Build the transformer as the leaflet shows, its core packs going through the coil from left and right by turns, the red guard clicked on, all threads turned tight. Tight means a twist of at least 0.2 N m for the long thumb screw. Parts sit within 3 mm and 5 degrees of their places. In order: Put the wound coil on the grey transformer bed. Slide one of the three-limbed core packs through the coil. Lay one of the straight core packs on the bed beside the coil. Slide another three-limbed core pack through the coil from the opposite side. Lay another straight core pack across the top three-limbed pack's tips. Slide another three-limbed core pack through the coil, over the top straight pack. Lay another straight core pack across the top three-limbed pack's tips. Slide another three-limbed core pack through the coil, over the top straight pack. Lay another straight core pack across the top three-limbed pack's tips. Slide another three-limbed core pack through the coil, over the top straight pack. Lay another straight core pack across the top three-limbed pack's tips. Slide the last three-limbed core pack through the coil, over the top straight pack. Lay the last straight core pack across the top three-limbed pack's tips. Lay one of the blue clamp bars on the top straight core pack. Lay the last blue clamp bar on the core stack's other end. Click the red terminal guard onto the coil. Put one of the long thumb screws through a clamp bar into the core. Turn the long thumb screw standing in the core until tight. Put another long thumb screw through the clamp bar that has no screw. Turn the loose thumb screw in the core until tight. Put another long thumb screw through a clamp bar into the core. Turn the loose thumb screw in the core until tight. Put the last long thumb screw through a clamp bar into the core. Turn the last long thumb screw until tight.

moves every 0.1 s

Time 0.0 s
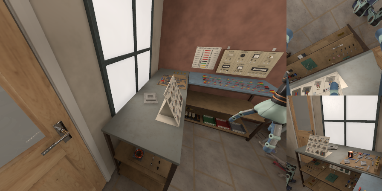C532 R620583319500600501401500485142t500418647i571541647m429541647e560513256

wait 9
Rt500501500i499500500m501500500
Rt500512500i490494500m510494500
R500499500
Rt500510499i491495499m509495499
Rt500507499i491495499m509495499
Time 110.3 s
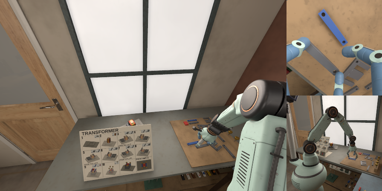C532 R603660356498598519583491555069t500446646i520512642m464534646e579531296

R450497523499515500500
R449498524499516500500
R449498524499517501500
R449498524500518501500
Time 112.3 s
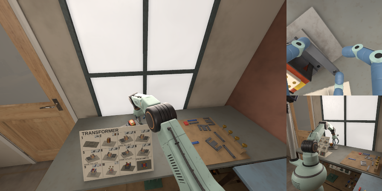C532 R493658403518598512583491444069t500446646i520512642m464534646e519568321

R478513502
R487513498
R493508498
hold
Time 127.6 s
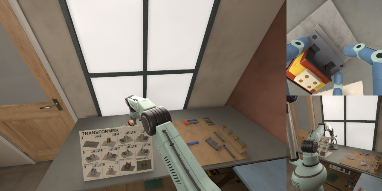C532 R485662401514599509582493444071t500444647i523513643m463532646e515573322

hold
R501499500
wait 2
R502499501
R503499501
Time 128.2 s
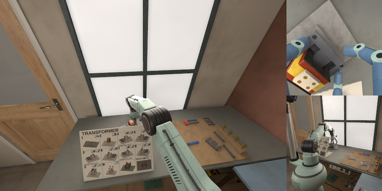C532 R485662401514599509583493444071t500444647i523513643m463532646e515574322

R503499501
R503498501
hold
hold
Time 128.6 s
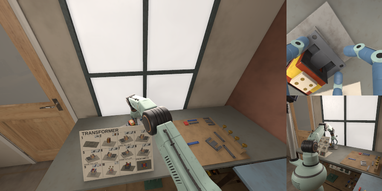C532 R487662402514599509583493444071t500444647i523513643m463532646e515574322

hold
R501499500499501501500
R501499499498502502500
R500499498
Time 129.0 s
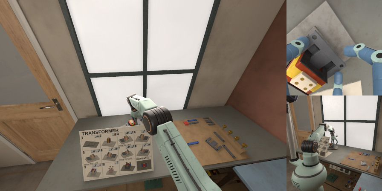C532 R487662402513599507582493443071t500444647i523513643m463532646e516574323

R498499497
R496499496
R495499496
R496499497
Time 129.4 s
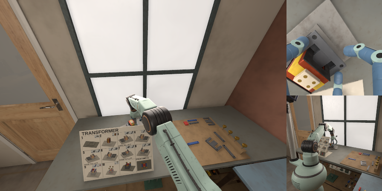C532 R485662401513599507581494442071t500444647i523513643m463532646e515574322

R496499497
R495499496
R495499496
R496499497
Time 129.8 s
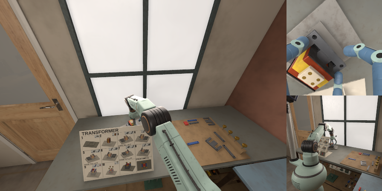C532 R483662400513599507582494442071t500444647i523513643m463532646e514573322

R497499497
R497499497
hold
hold
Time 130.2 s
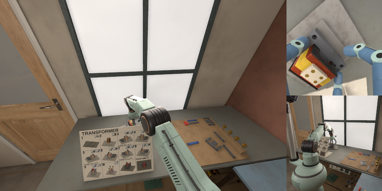C532 R482662399513599507581494442071t500444647i523513643m463532646e514573321

hold
R501500499499500501500
R500501499499501502500
R500501499
R501501499500500502500t500514499i501500501m513485497
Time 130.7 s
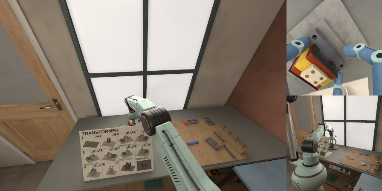C532 R482662399511599506581494441071t500444647i523513643m463532646e514573322

R501501499t500510500i508504503m507489499
Rt500501500i520512504m495496500
Rt500495500i528516503m486501500
Rt500494500i523514501m483502500
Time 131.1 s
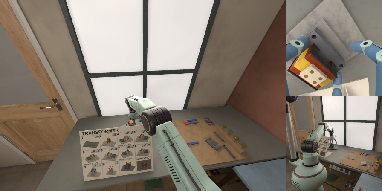C532 R482663399510599506581496442086t500443647i540523647m459530646e514572322

Rt500494500m484504500
Rt500495500m492500500
Rm498499500
Rm501498500
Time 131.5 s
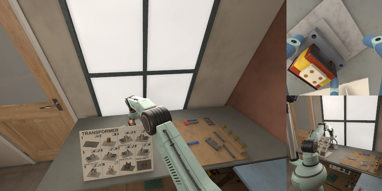C532 R482663399510599506581496442110t500436647i553531647m445532647e514572322

R500498500t500499499
R500496500t500500499
R500493500t500501500
R500490500t500502501
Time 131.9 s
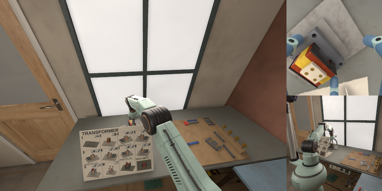C532 R482661399510599506581496442109t500436646i553531647m446531647e515572321

R500488500
R500488500
R500492500t500501500
hold
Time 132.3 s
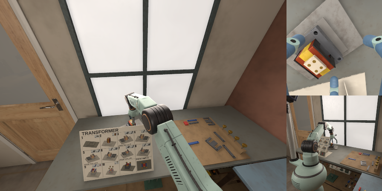C532 R482656399510599506581496442108t500438647i553531647m446531647e515569321

hold
hold
R503491499
R508483497500499500500
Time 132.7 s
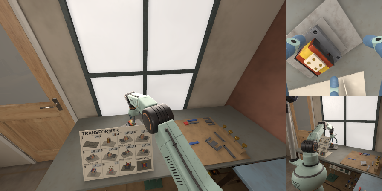C532 R483654398510599506581496442108t500438647i553531647m446531647e515568320

R519484493499494500500
R530490490498489500500
R540495486498485501500
R547499484498482501500
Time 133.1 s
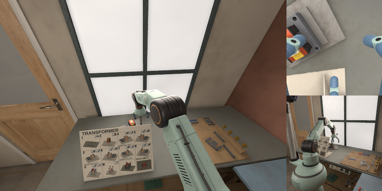C532 R498650394508599506591495458108t500438647i553531647m446531647e523555317

R551501483497480501500
R551503483497478501500
R551503483497476501500
R551503482497474501500
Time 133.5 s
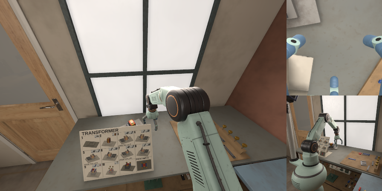C532 R521651386504600505600496492108t500438647i553531647m446531647e535544312

R552503482498473502500
R551503483498473502500
R552504483498471502500
R552504483498470502500
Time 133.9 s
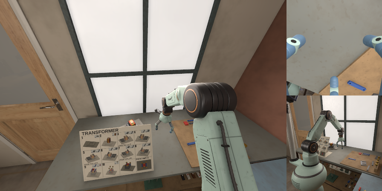C532 R544653379499600504594499535108t500438647i553531647m446531647e548538309

R551503483499470502500
R551503483499469502500
R550503483500469502500
R551503483500469503500
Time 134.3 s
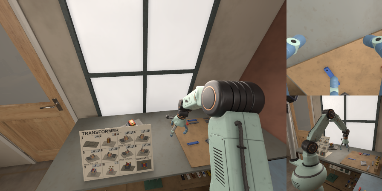C532 R566654372494600502568502573108t500438647i553531647m446531647e559535306

R551504483500469503500
R551504483501470503500
R552503482502470503500
R552503482502470503500
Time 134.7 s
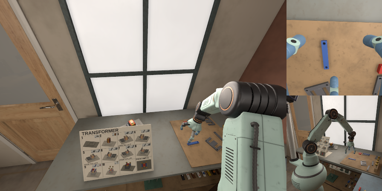C532 R589656365489599501528503596108t500438647i553531647m446531647e572535304

R552504483502470502500
R551504484502471502500
R551504483503472503500
R551503484503474503500
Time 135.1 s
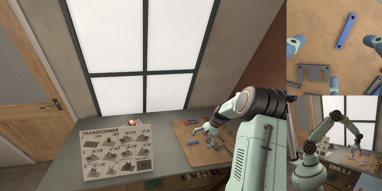C532 R609657359485599499490499600108t500438647i553531647m446531647e585539302

R552503483503475503500
R551503483503476502500
R548503484503479502500
R545504485503481502500
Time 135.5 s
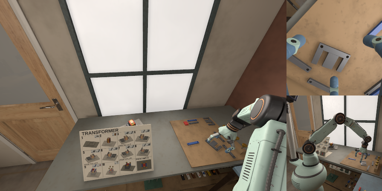C532 R632658352481598498456494590108t500438647i553531647m446531647e598545300

R539503487502485501500
R533502489502489501500
R525502492501492501500
R518502494501494500500
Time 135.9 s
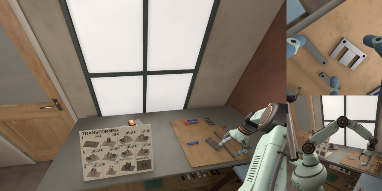C532 R648660347479598497439490579108t500438647i553531647m446531647e607551299

R509501497
R503500499
hold
R500500500500500500500
R500501500
